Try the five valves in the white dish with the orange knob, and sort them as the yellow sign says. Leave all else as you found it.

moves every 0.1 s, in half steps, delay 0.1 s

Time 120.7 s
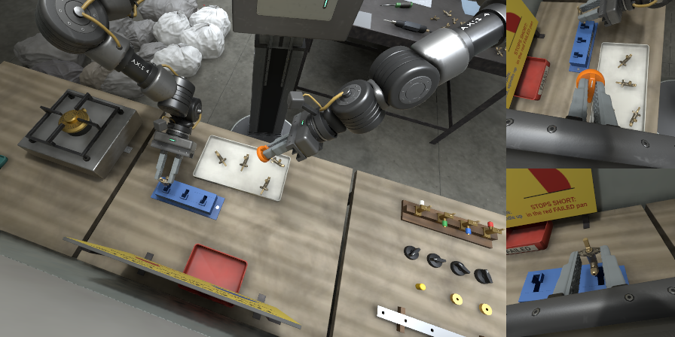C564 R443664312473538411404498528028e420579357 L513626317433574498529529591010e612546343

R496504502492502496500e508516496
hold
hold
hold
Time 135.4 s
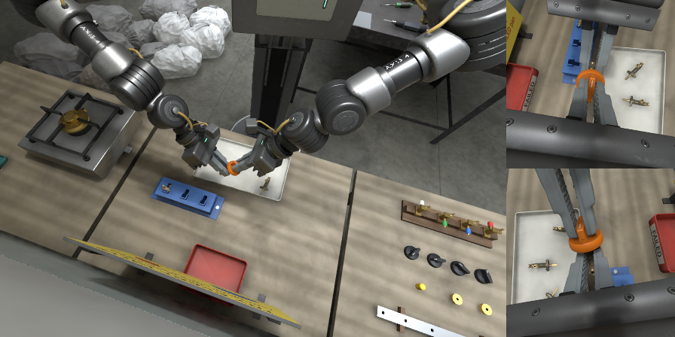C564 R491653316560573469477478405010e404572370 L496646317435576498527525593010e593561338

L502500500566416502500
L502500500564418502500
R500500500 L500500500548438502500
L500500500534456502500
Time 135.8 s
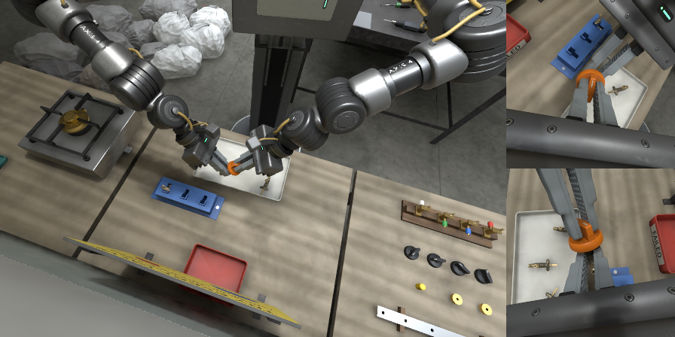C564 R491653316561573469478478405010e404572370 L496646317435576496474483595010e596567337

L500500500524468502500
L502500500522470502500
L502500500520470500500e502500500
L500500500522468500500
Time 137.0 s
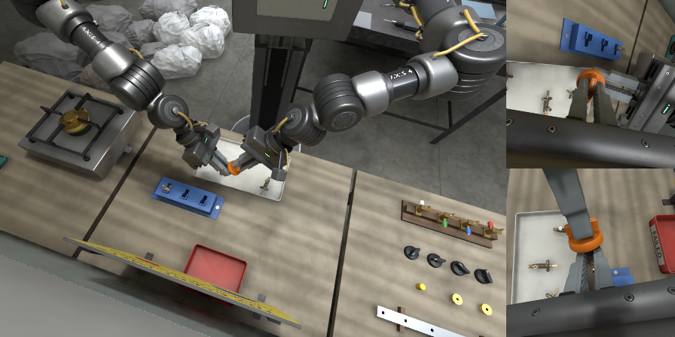C564 R491653316561573469477478405010e403572370 L496646317437577493424440524010e598575336

L502500500510484498500
L502500500512484498500
L500500500520474500500
L500500500528464500500
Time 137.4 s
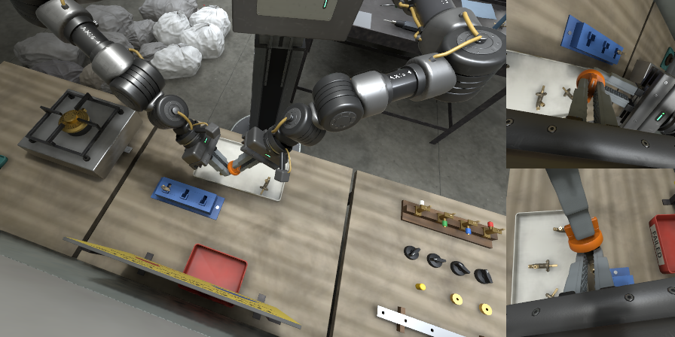C564 R491653316561573469477478405010e403572370 L496646316438578493422438510010e598577336

L502500500532458500500
L502500500534456500500
L502500500534456500500e496508500
L500500502532458500500
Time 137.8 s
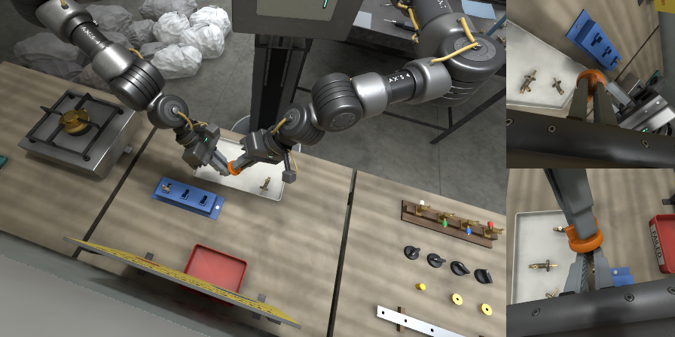C564 R491653316561573469477478405010e403572370 L496646316439579494425440473010e598580336

L500500502524466500500
L500500502518476498500
L502500500514482498500
L502500500512482498500
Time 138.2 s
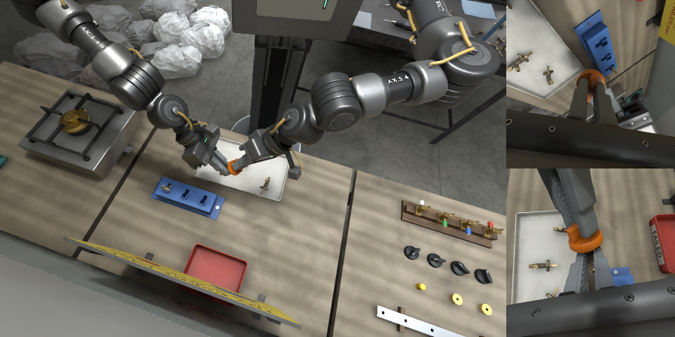C564 R491653316561573469477478405010e403572370 L496646317440580494434446448010e597581336

L502502500512482500500
L500500500514480500500
L500500502524470500500
L500500502532460500500
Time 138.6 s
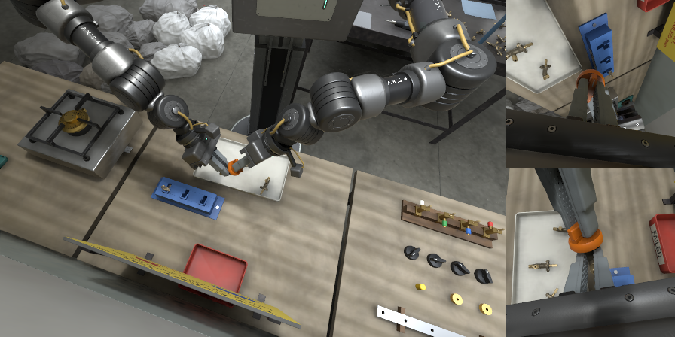C564 R491653316561573469477478405010e403572370 L496646316440580494442452435010e597583336

L500500502528464500500
L502500500520474500500
L502500500514480500500
L502500502514482500500
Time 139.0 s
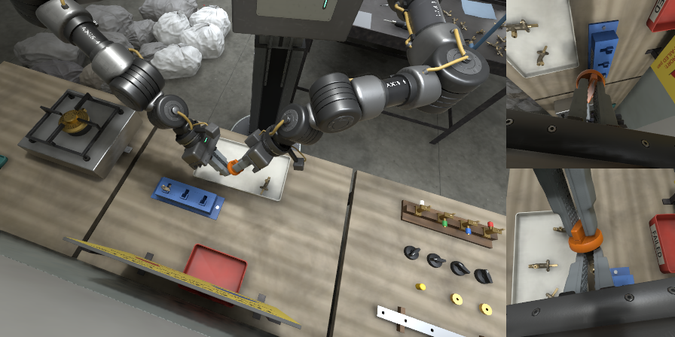C564 R491653316561573469477478405010e403572370 L496646317441580495459465416010e597585336

L500500502514484498500
L500500500512484498500
L500500500512486500500
L502500502510486500500
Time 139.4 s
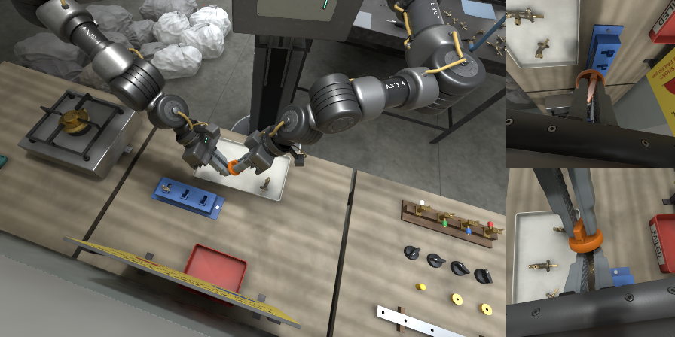C564 R491653316561573469477478405010e403572370 L496646317441581496469473409010e596587337

L502500500510486500500
L502500500510488500500
L500500502510488500500
L500500502510486498500
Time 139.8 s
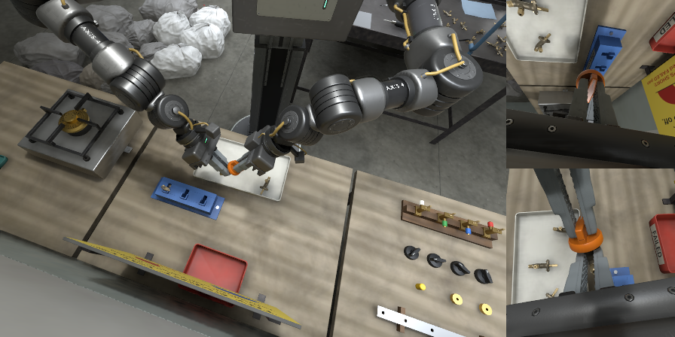C564 R491653316560573469477478405010e404572370 L496646317441581497477479405010e596588337

L500500502516478500500e498498500
L500500500522470500500
L502500500526466500500
L502500500528464500500
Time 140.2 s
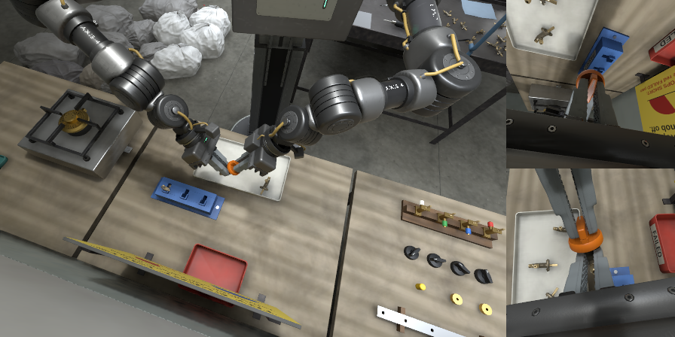C564 R491653316561573469477479405010e404572370 L496646317441581497493491401010e595588337

R500498500 L500500500494504500500
R500500500498504500500 L500500500486516500500
hold
hold
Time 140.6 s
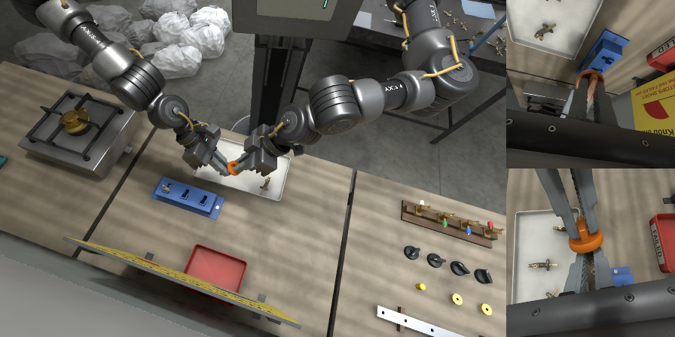C564 R491654316560574469477479405010e404572369 L496646317442581497493491401010e596588337

hold
L500498500472536500500
L500498500446570498500
L498498500432588496500
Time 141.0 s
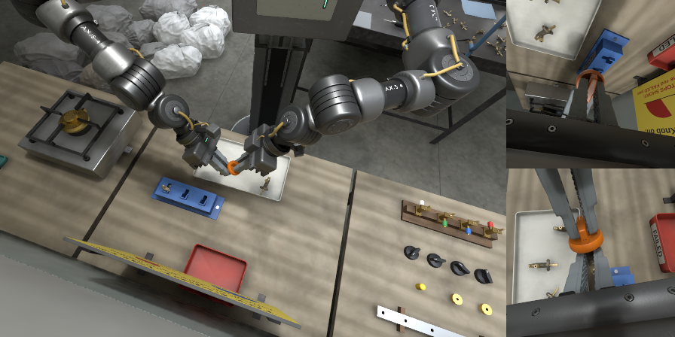C564 R491653316560573468477478405010e404572370 L496646316441581496478479405010e596586337

L498498502430590496500e502462496
L500498500430588498500
L500498500430588498500
R502498500500498500500 L500498500430590496500
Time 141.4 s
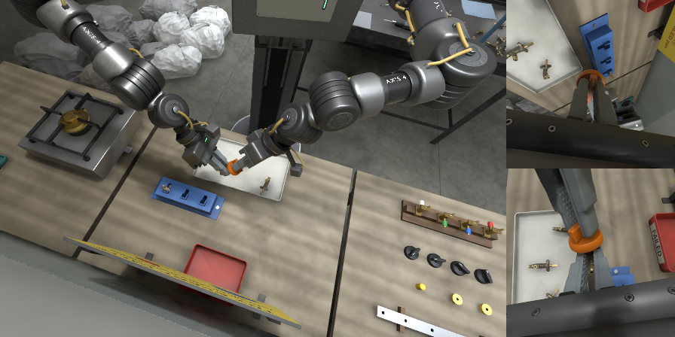C564 R491653316560573468476478405010e403573370 L496646317440580493431444455010e597579336

L500498502430590496500e502464500
L498498502428592496500
L498500500430590496500
R500502500502498500500 L500502502430590496500
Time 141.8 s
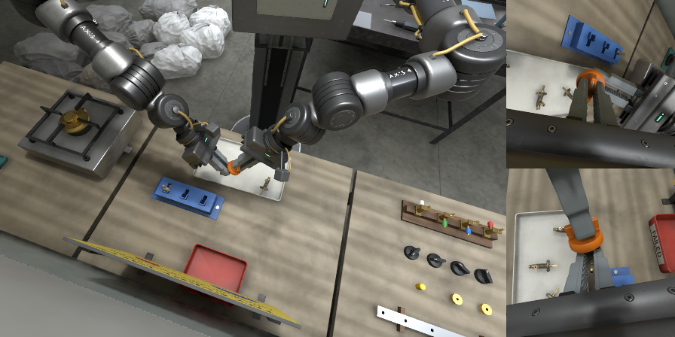C564 R491653316561573468477478405010e403572370 L496646317438578493425443534010e597573336

L500498500430590496500
R500498500 L500498500430590496500e490460506
L500498502430590498500
L500498502428590498500
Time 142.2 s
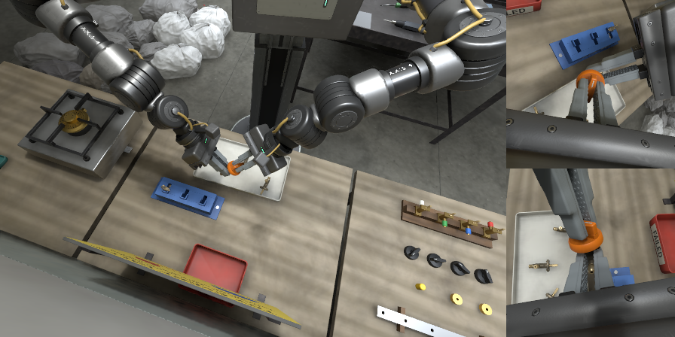C564 R491654316561573469477479405010e403573370 L496646317436576495466477591010e595566337

L500498502430586496500
L500500502440574496500
L500500500452560498500
L500500500464546498500
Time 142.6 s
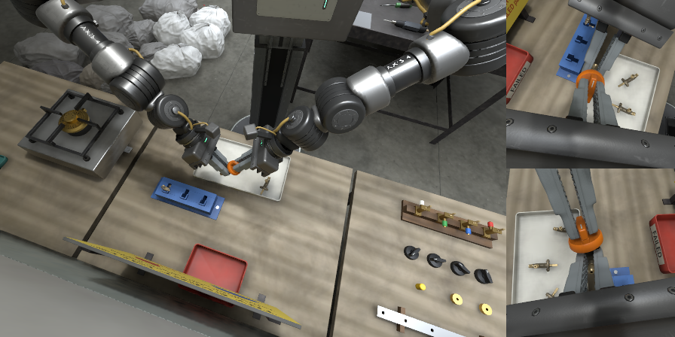C564 R491653316561573469477478405010e403572370 L496646317435576498521521596010e592561338

L502500500472534498500
L502500500484520500500
R500500502502498500527
hold
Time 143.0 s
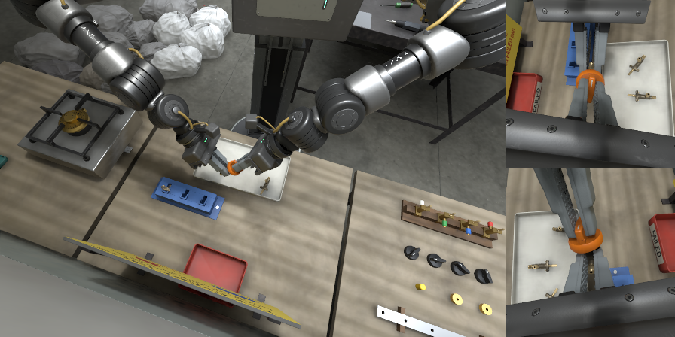C564 R491653316560573468476478405010e403573370 L496646317435576498539535585010e591559339

hold
hold
hold
hold
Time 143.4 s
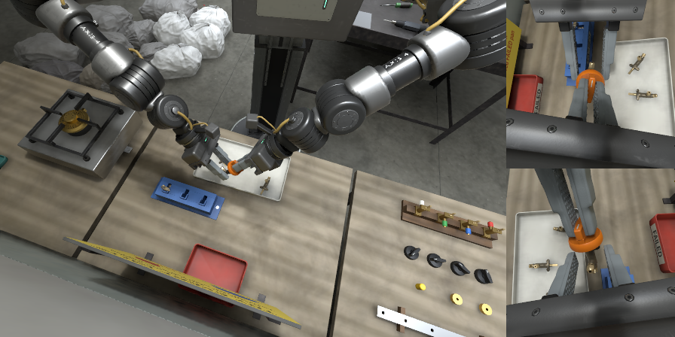C564 R491653316561573469477479405037e403572370 L496646317435576499540535585010e591559339

R502500500500500502500 L500498500502498500500
R502498500502504514500 L500498500510486500500
R502496500506506524496 L500500500518476502500
R506490500504504520500 L502500500514482502500
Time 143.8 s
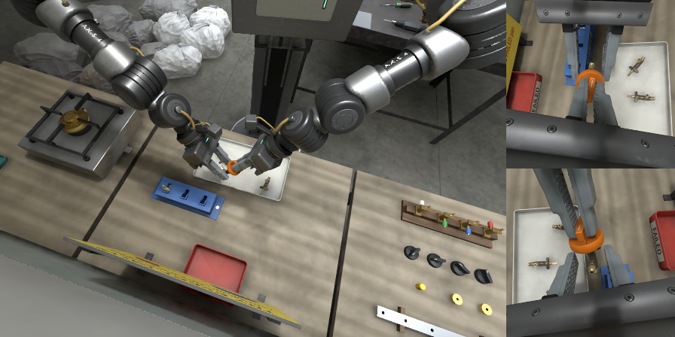C564 R491653316554579470477479405037e407569367 L495646317435576498532530590010e592560339

R510488500
R508492500
R502496500500500500466
L498500502
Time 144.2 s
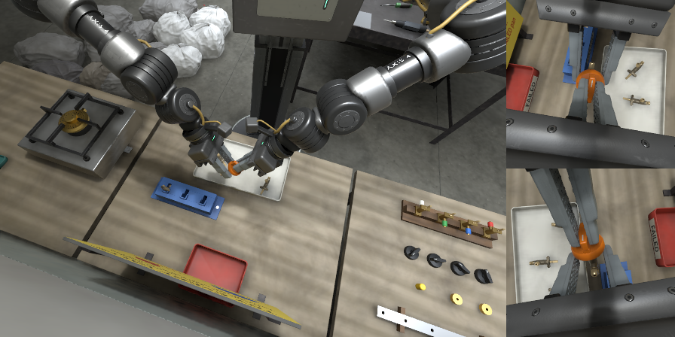C564 R492652316550581470477478405028e409566365 L496646317435576498530528591010e593561338

R502498500 L500500502500500500500
hold
hold
L504494502
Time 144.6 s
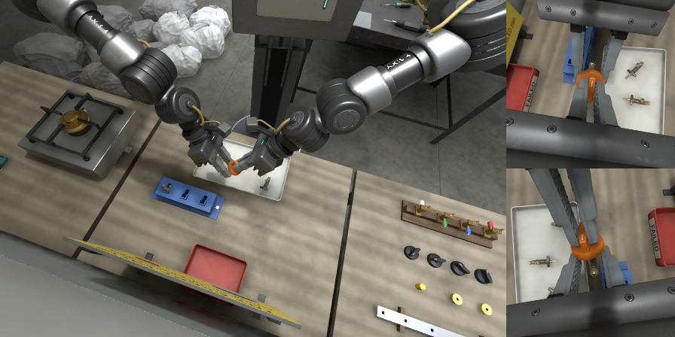C564 R492652316550581470477478405028e409566365 L496646317435576498530528591010e593560338

L508486502
L512480502
L516476502
L520472502
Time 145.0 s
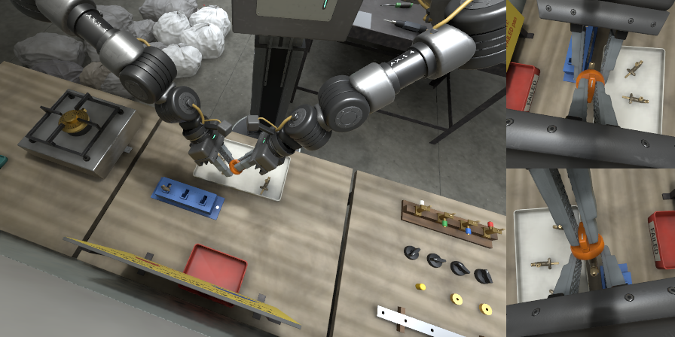C564 R492651316551581470477478405028e409566366 L497643317435576498529528591010e594558339

L524470502
L522474502502500500500
L522472500
L524468502
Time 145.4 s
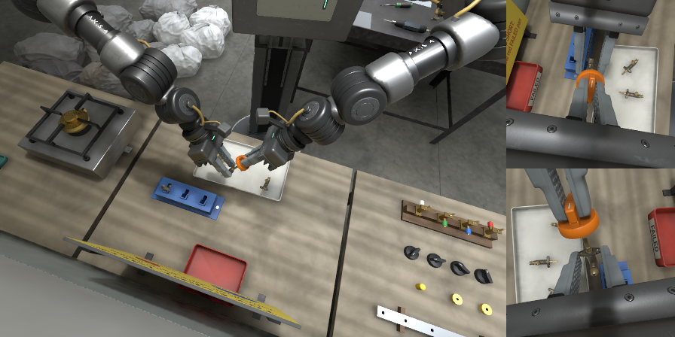C564 R492652316550581470477478405028e409566365 L502637317435576498529527592010e600554340

L528464502
L532460502
L532460500
L528466502
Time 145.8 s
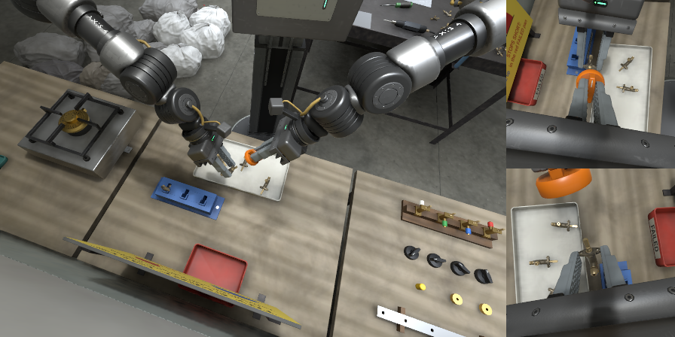C564 R492652316550581470477478405028e409566365 L508629317435576498529527592010e606548342

L522472502
L512484502
hold
L500500500
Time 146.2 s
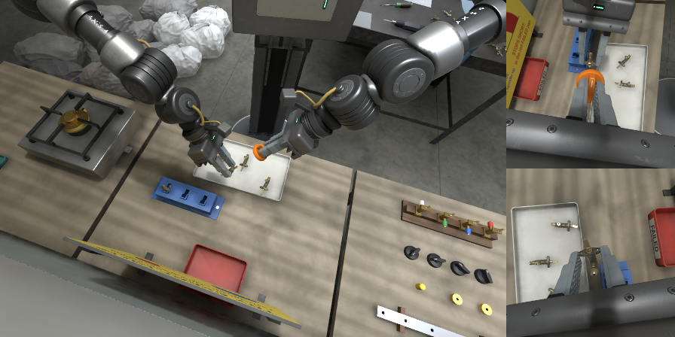C564 R492652316550581470477478405028e409566365 L511626318435576499530527592010e610545343

hold
hold
R474506492496532500500
R446514484492564498500
R430518482488578494500e476520518
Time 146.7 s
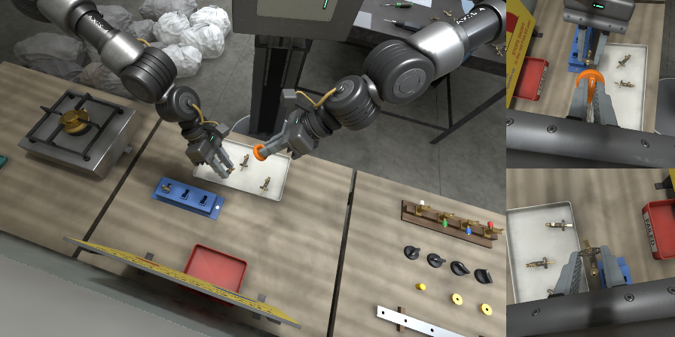C564 R487653314543580458458476413028e407568367 L512626318435576499530527592010e610545343

R428518482486578492500
R430516482482576490500
R432516482478576486500
R436516482472574482500
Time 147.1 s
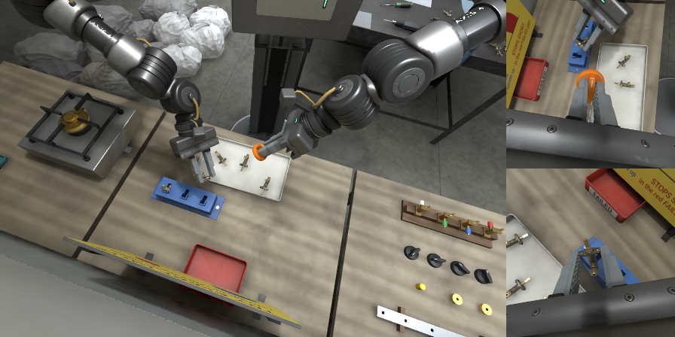C564 R472656310518571431417473451028e404574369 L511626318435576499530527592010e609545343

R440516486470570478500e500560502
R454518490470556480500e496566506
R470516492474544484500e512546494
R476518496476540484500
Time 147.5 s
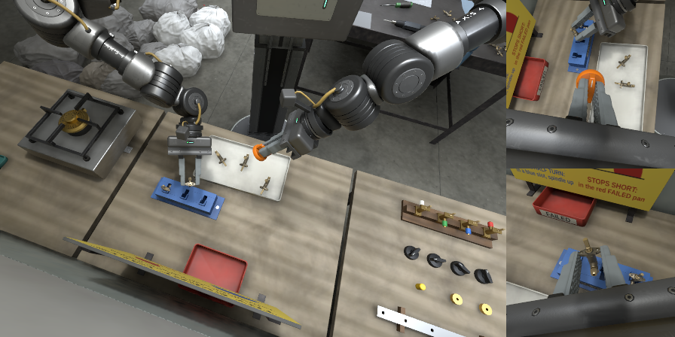C564 R462660308494554416402481494028e404586369 L511626318435576498530527592010e610545343

R482516498478534486500e588456427
R482510496480528490500e590452427
R488504494482522490500e562484456
R488508498484520490500e524522484
